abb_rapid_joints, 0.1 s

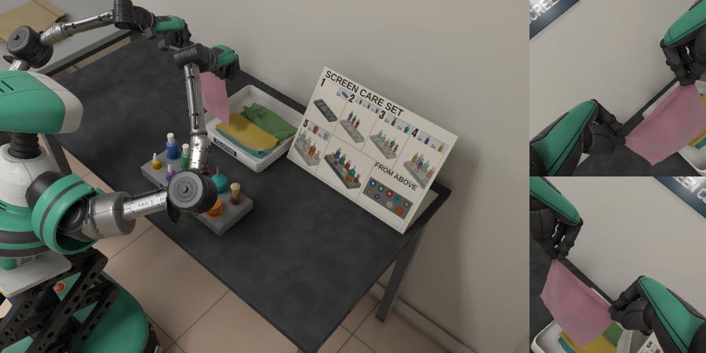R joints 139 52 -78 93 79 -76 35, 661 -203 250, 26 7 -96, 95 14 27, 0, tips 14 43 125, 22 49 125, 4 52 126, -13 47 122, -27 49 110. L joints 141 18 -82 75 75 -73 47, 681 -34 250, 25 -10 -96, -93 25 -27, 0, tips 14 -41 125, 23 -50 126, 3 -50 125, -13 -47 122, -27 -49 109. Torso joints 62. Base. Camera -169 -1016 1124, 52 41 -75, 63 -78 1
T_ROB_R: MoveAbsJ [138.8,52.0,-78.3,92.8,79.5,-76.0,35.1], vmax, fine, tool0;
T_ROB_R: g_MoveTo 0.0;
T_ROB_R: Set_thumb [13.7,43.0,124.7];
T_ROB_R: Set_index [22.1,48.7,125.2];
T_ROB_R: Set_middle [3.7,51.5,126.0];
T_ROB_R: Set_ring [-12.7,47.2,121.8];
T_ROB_R: Set_little [-27.1,48.7,109.5];
T_ROB_L: MoveAbsJ [140.6,17.8,-82.1,74.8,75.4,-73.0,46.9], vmax, fine, tool0;
T_ROB_L: g_MoveTo 0.0;
T_ROB_L: Set_thumb [14.1,-40.6,124.9];
T_ROB_L: Set_index [22.6,-50.4,125.7];
T_ROB_L: Set_middle [3.4,-50.0,125.3];
T_ROB_L: Set_ring [-12.9,-46.5,122.1];
T_ROB_L: Set_little [-27.2,-48.5,109.5];
Set_torso [62.3];
Set_base [0.0,0.0,0.0];

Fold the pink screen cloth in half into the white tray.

T_ROB_R: MoveAbsJ [139.7,54.7,-79.1,92.6,81.1,-75.3,32.4], vmax, fine, tool0;
T_ROB_R: Set_thumb [15.7,53.9,120.9];
T_ROB_R: Set_index [20.9,43.7,123.1];
T_ROB_R: Set_middle [4.2,47.4,124.1];
T_ROB_L: MoveAbsJ [140.9,14.3,-82.1,72.2,74.6,-73.0,48.0], vmax, fine, tool0;
T_ROB_L: g_MoveTo 0.5;
T_ROB_L: Set_thumb [15.7,-53.7,120.5];
T_ROB_L: Set_index [20.3,-42.3,122.6];
T_ROB_L: Set_middle [3.9,-46.4,123.6];
T_ROB_L: Set_ring [-12.8,-47.2,122.1];
T_ROB_L: Set_little [-27.2,-49.4,109.5];
Set_torso [61.2];
Set_base [0.0,0.1,0.0];
